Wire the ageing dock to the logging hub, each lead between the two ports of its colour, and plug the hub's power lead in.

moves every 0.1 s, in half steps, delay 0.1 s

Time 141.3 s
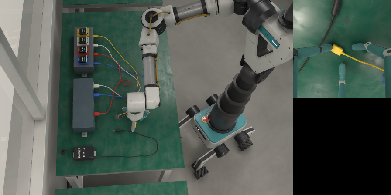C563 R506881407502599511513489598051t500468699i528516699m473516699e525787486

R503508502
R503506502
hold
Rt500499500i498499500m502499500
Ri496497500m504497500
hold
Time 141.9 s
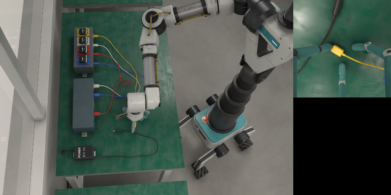C563 R506882407501599510513489599050t500467699i527516699m473515699e525788487

Ri496498500m504498500
Ri496498500m504498500
Ri496498500m504498500
R503502502502500501500i496498500m504498500
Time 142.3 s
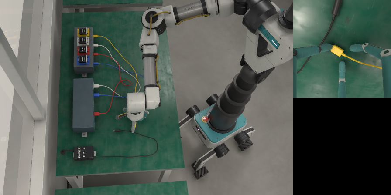C563 R506882407502599511513489599043t500467699i522513699m478513699e525788487

Ri496498500m504498500
Ri496498500m504498500
Ri496498500m504498500
Ri496498500m504498500
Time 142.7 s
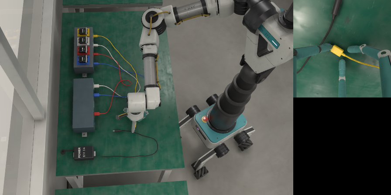C563 R506882407501599511513489599035t500467699i516510699m484510699e525788487

Ri496498500m504498500
Ri496497500m504497500
Ri496497500m504497500
Ri496497500m504497500
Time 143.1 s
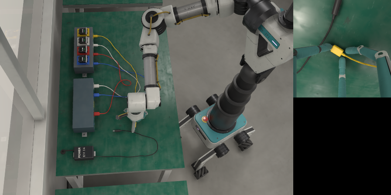C563 R506882407501599510513489599027t500467699i512507699m488507699e525788487

Ri496498500m504498500
Ri496498500m504498500
Ri499499500m501499500
R503502502500500500500t500502500i497498499m503498499
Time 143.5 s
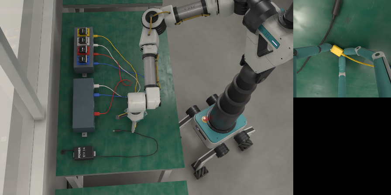C563 R506882407501599511513489599022t500466699i508505700m492505700e525788487

R504500505486500502500i497498498m503498498
R503500510470500502500t500503500i496498498
R505498514458500505500
R505498516452500506500
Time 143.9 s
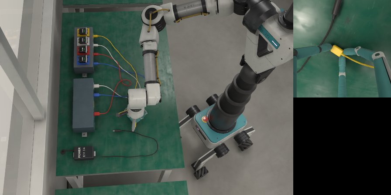C563 R506882407500600502513498599021t500468699i508505699m492505699e525788492

R505496514450500506500m503498499
R505496514450500506500
R505496509464500505500t500501500m504499499
hold
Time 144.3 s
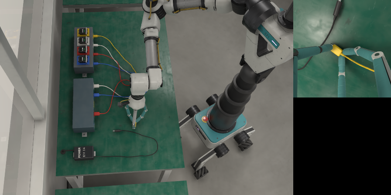C563 R506882408496596473512527595019t500469699i507504699m492503699e528791515

Rt500501500m504499499
Rt500501500i496499499
hold
hold
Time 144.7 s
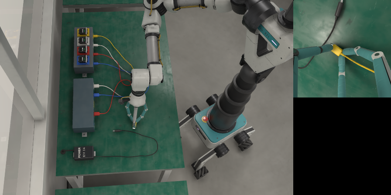C563 R506882408496595470512531594018t500470699i507504699m493503699e528792517

Rt500501500i496498499
hold
hold
Rm505498499
hold
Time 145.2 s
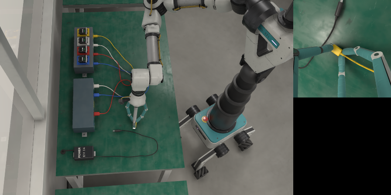C563 R506882408496595470512531594017t500471699i507503699m493503699e528792517

Rt500501500i495499499
hold
hold
Rt500501500i495499499
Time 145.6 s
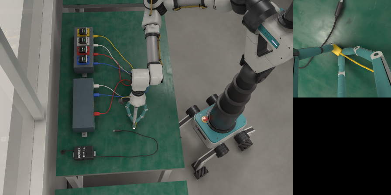C563 R506882408496595470512531594016t500472699i507502699m493502699e528792517

hold
Rt500505499i490496497m510496497
Rt500510497i483492493m517492493
Rt500513496i479490490m521490490
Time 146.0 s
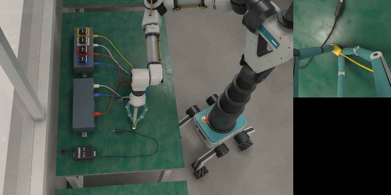C563 R506882408496595470512531594015t500473699i507502700m493502699e528792517

Rt500511497i478491490m522491490
Rm522493491
Ri478493491
Rt500506499
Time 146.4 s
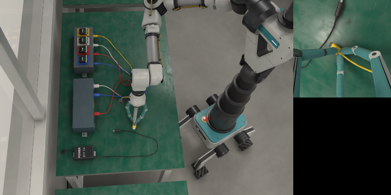C563 R506882408496595470512531594007t500483696i506498699m494498699e528792517

Rm522493491
Rt500506499i477492491
R500494500500502500500
R500484500499504502500i478493491
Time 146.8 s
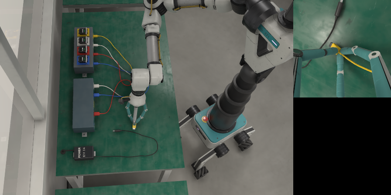C563 R506882408496595469512531594007t500483696i506498699m494498699e528792517

R498472503498510503500m522493491
R497460508496518505500i478493491
R491454511495528506500
R485450516492538507500
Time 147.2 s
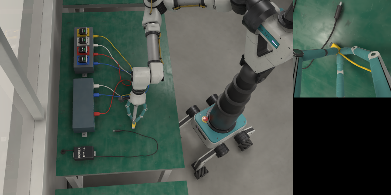C563 R505878409494595469516532593006t500484696i506498700m494498699e529791519

R480454520491544508500
R476460524491546508500
R473468525490546510500
R470474525491546511500
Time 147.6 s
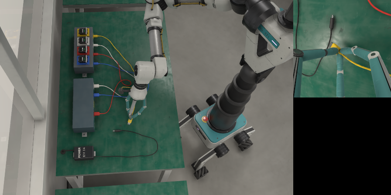C563 R501871411483593467534537586006t500484696i506498700m494498699e530790524

R470480525491548511500
R470484525491548511500
R469486524490548510500
R469490524490548510500
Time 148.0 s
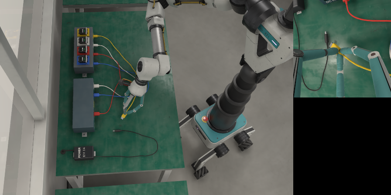C563 R495868416469590469553543573006t500484696i506498700m494498699e532792527

R466494524491548511500
R467498523491546511500
R466500522491546511500
R466502522491546511500
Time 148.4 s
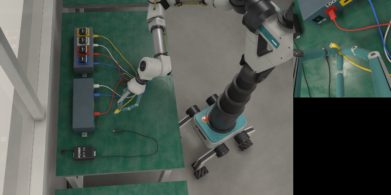C563 R489867420457587474567550555006t500484696i506498700m494498699e533795528

R464506523491548511500
R463510522490548510500
R460516522490548510500
R456520521491548511500
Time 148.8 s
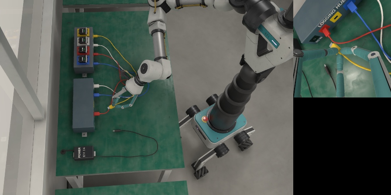C563 R482868424447583482576556533006t500484696i506498700m494498699e534799526

R455528519493544509500
R455532516494536508500
R460536512495526506500
R468536508
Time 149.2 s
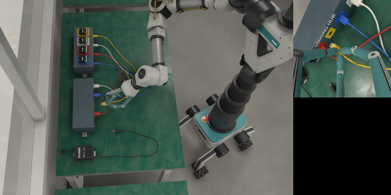C563 R474872428440580492579560512006t500484696i506498700m494498699e536804522

R478528503
hold
hold
hold
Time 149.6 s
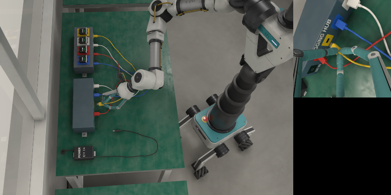C563 R469877429438579495578562506006t500484696i506498700m494498699e536806520

R503500500
hold
R503498500
R498498499500500503500
